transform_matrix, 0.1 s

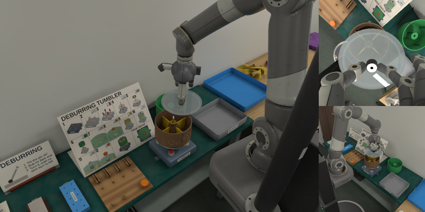R 482 53 1125, 1 0 -100, 78 -63 0, 24, tips 0 -25 176, 30 99 175, 0 22 178, -30 102 173. Base. Camera -245 574 1812, 67 -38 -64, -49 -87 -1
matrix: 0.632 0.775 0.007 0.482 0.775 -0.632 0.003 0.053 0.007 0.003 -1.000 1.125; gripper: 0.024; thumb: 0.000 -0.025 0.176; index: 0.030 0.099 0.175; middle: 0.000 0.022 0.178; ring: -0.030 0.102 0.173
base: 0.000 0.000 0.000

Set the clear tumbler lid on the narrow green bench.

matrix: 0.678 0.735 -0.001 0.477 0.735 -0.678 -0.001 0.003 -0.001 0.001 -1.000 1.135; gripper: 0.009; thumb: 0.000 -0.012 0.172; index: 0.030 0.097 0.176; middle: 0.000 0.002 0.171; ring: -0.030 0.098 0.175
